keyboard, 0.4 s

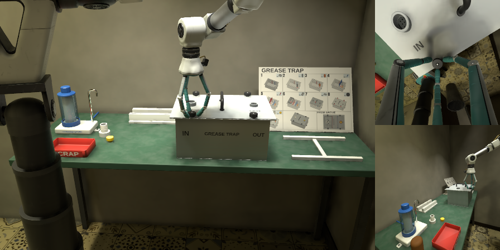R 9 414 1095, 0 100 0, 36 0 -93, 34, tips 0 -23 199, 20 12 199, -20 11 200. Base. Camera 610, -1 39 92, 100 1 0

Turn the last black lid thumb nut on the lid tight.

> a1 r1 q47
